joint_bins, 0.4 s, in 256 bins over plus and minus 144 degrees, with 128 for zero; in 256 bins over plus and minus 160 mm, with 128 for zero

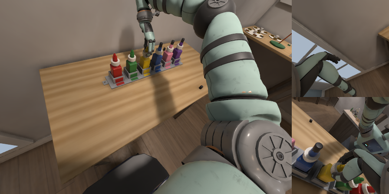R joints 121 60 -114 54 -108 154 -39, 565 -334 124, 0 -1 -100, -98 21 0, 28, tips 13 20 104, 17 60 105, 3 61 105. L joints 120 115 -64 120 131 -112 88, 441 388 284, 0 0 -100, -95 -30 0, 81, tips 13 10 103, 18 -89 104, 3 -90 105. Torso joints 118. Base. Camera 217 -46 406, 38 -41 -83, -53 -83 17

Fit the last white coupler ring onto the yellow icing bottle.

115 140 152 137 148 102 188 43 128 128 128 128 128 128 128 128 128 128 128 128 128 128 128 128 255 128 128 128 128 128 128 128 128 128 128 128 128 128
